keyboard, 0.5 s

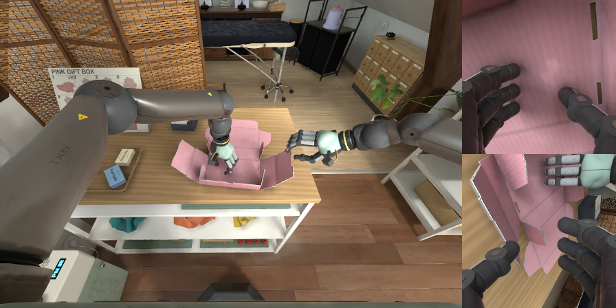R 223 474 432, -73 62 30, -57 -79 23, 39, tips 0 -30 145, 23 28 146, 0 27 147, -23 28 147. L -36 611 473, 0 100 0, -89 0 45, 39, tips 0 29 145, 23 -27 147, 0 -27 147, -23 -27 147. Base. Head 0 49. Camera 1492, 0 75 66, 100 0 0

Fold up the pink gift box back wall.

R> a14 r8 w30 l1 x7 thumb 0 5 0 index 0 -5 0 middle 0 -5 0 ring 0 -5 0 L> z7
